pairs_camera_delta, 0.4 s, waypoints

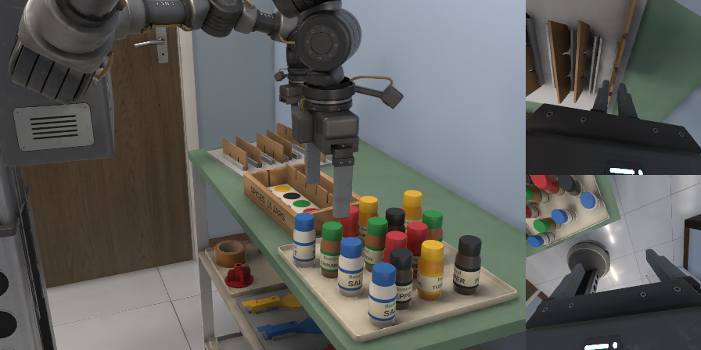R 88 22 826, 2 93 36, 23 35 -91, 110. L 109 -150 1763, 2 93 36, 88 -19 44, 16. Base. Camera 1375, -2 -93 -36

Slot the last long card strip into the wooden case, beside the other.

R: position x=+0 y=+0 z=+0 | L: position x=+1 y=+36 z=+14 | base forward=+0 left=+0 turn_left=+0.0
